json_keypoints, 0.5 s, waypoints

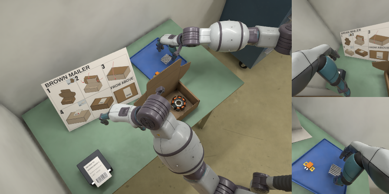R 770 -573 77, 1 -1 -100, 87 -50 1, 74, tips 21 11 153, 29 105 155, 5 105 155. L 831 -35 321, 0 0 -100, -100 0 0, 119, tips 21 13 152, 30 -130 154, 6 -130 154. Base. Camera 659 280 1245, 12 -43 -90, -97 -25 -1
{"right": {"points": [769.1, -572.4, 197.4, 729.2, -549.5, 76.9, 810.6, -596.6, 77.8], "thumb": [21.3, 10.7, 153.0], "index": [29.4, 105.1, 154.5], "middle": [5.2, 105.2, 154.6]}, "left": {"points": [831.3, -34.4, 441.1, 761.7, -34.5, 321.1, 900.7, -34.6, 321.1], "thumb": [21.4, 13.5, 151.9], "index": [29.9, -129.6, 153.6], "middle": [5.7, -130.1, 154.5]}, "base": [0.0, 0.0, 0.000]}

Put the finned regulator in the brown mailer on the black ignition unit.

{"right": {"points": [769.4, -570.3, 146.2, 729.9, -546.6, 25.8, 810.7, -595.3, 26.7], "thumb": [20.9, 10.4, 153.0], "index": [29.3, 105.3, 154.5], "middle": [5.3, 105.3, 154.6]}, "left": {"points": [831.5, -34.5, 441.1, 761.9, -34.6, 321.1, 900.9, -34.7, 321.0]}}
